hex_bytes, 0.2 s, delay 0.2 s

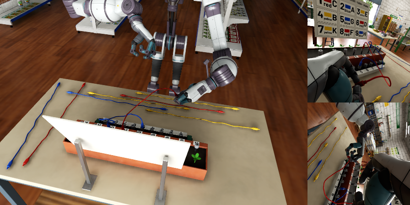R -47 558 963, -29 77 -57, 89 0 -45, 12, tips 24 35 133, 26 81 135, 9 54 92. L 146 715 844, -64 69 35, 48 0 88, 0, tips 24 -45 132, 27 -71 135, 9 -56 78. Base. Camera 861, 3 66 75, 100 -4 0

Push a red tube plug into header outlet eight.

8148B2803800800800E638008008008008008008008008009727F48C08029C6805FFF800800800800800800800800800800800800
